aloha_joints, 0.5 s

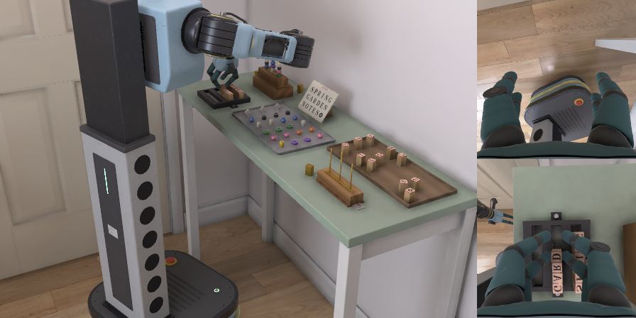R joints 71 17 -91 102 63 -61 109, 416 111 880, 16 44 -88, 93 -36 -1, 14, tips 19 -15 131, 19 15 131, -19 15 131, -19 -15 131. L joints 15 48 -102 63 -155 14 44, 145 378 464, 0 0 -100, 87 -49 0, 112, tips 19 66 131, 19 -66 131, -19 -66 131, -19 66 131. Torso joints 696. Base. Camera -977 -1303 1626, 64 61 -47, 69 -73 -1
[0.265, 0.839, -1.782, 1.091, -2.707, 0.251, 0.776, 1.00, 0.019, 0.066, 0.131, 0.019, -0.066, 0.131, -0.019, -0.066, 0.131, -0.019, 0.066, 0.131, 1.243, 0.293, -1.582, 1.773, 1.093, -1.057, 1.902, 0.12, 0.019, -0.015, 0.131, 0.019, 0.015, 0.131, -0.019, 0.015, 0.131, -0.019, -0.015, 0.131, 0.696, 0.000, 0.000, 0.000]

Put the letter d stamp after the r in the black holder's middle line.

[0.265, 0.839, -1.782, 1.091, -2.707, 0.251, 0.776, 1.00, 0.019, 0.066, 0.131, 0.019, -0.066, 0.131, -0.019, -0.066, 0.131, -0.019, 0.066, 0.131, 1.226, 0.305, -1.594, 1.776, 1.073, -1.043, 1.901, 0.13, 0.019, -0.015, 0.131, 0.019, 0.015, 0.131, -0.019, 0.010, 0.129, -0.019, -0.010, 0.129, 0.696, 0.000, 0.000, 0.000]
